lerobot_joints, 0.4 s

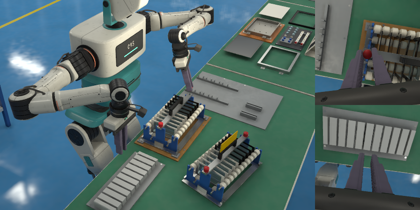R joints 125 81 -114 125 -80 95 -137, 340 -356 174, 0 0 -100, 0 -100 0, 15. L joints 95 44 -86 137 82 -98 109, 362 164 161, 28 9 -96, 31 -95 0, 19. Torso joints 352. Base. Camera 937 -1163 1116, -39 70 -60, 86 51 3
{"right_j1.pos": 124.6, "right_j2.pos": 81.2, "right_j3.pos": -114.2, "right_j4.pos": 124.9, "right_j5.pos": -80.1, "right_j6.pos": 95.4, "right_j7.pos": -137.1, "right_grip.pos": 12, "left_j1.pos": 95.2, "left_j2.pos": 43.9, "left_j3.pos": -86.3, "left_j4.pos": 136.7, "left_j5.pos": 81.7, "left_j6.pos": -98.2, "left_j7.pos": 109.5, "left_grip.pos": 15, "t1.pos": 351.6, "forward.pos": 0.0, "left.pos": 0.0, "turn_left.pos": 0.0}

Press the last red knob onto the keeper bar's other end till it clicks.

{"right_j1.pos": 124.6, "right_j2.pos": 81.2, "right_j3.pos": -114.2, "right_j4.pos": 124.9, "right_j5.pos": -80.1, "right_j6.pos": 95.4, "right_j7.pos": -137.1, "right_grip.pos": 12, "left_j1.pos": 93.1, "left_j2.pos": 43.9, "left_j3.pos": -88.0, "left_j4.pos": 137.3, "left_j5.pos": 78.4, "left_j6.pos": -97.2, "left_j7.pos": 110.1, "left_grip.pos": 0, "t1.pos": 351.6, "forward.pos": 0.0, "left.pos": 0.0, "turn_left.pos": 0.0}
